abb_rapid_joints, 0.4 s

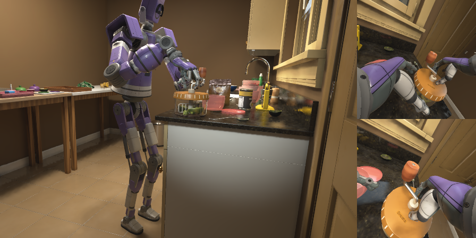R joints 37 38 -12 117 30 -89 35, 494 -255 1042, 9 9 -99, 99 -15 7, 46, tips 15 18 124, 23 79 125, 6 79 125, -10 42 59. L joints 37 12 -49 117 8 -60 90, 430 -141 1052, 11 -84 -53, -99 -13 0, 96, tips 15 12 123, 24 -106 124, 6 -107 125, -10 -40 66. Torso joints 517. Base. Camera 1007 -1224 1099, -50 85 -19, 86 51 4
T_ROB_R: MoveAbsJ [36.7,38.4,-12.3,117.2,30.0,-88.5,35.4], vmax, fine, tool0;
T_ROB_R: g_MoveTo 45.8;
T_ROB_R: Set_thumb [15.5,17.9,123.9];
T_ROB_R: Set_index [23.0,78.5,124.9];
T_ROB_R: Set_middle [5.6,78.8,125.0];
T_ROB_R: Set_ring [-10.0,42.3,59.3];
T_ROB_L: MoveAbsJ [36.5,12.2,-49.0,117.4,8.5,-59.6,90.0], vmax, fine, tool0;
T_ROB_L: g_MoveTo 96.0;
T_ROB_L: Set_thumb [14.8,11.9,123.0];
T_ROB_L: Set_index [24.0,-106.0,123.9];
T_ROB_L: Set_middle [6.3,-106.6,125.5];
T_ROB_L: Set_ring [-9.8,-40.2,65.6];
Set_torso [517.2];
Set_base [0.0,0.0,0.0];

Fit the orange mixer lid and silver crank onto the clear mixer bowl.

T_ROB_R: MoveAbsJ [38.5,41.4,-14.0,116.9,35.2,-86.9,25.9], vmax, fine, tool0;
T_ROB_R: g_MoveTo 94.9;
T_ROB_R: Set_thumb [15.4,-10.1,124.1];
T_ROB_R: Set_index [23.5,101.6,125.7];
T_ROB_R: Set_middle [6.1,105.0,125.4];
T_ROB_R: Set_ring [-10.0,41.1,65.2];
T_ROB_L: Set_thumb [14.9,12.7,122.7];
T_ROB_L: Set_index [23.9,-106.1,123.9];
T_ROB_L: Set_middle [6.2,-106.9,125.3];
T_ROB_L: Set_ring [-9.8,-40.2,65.7];
Set_base [0.1,-0.3,0.0];
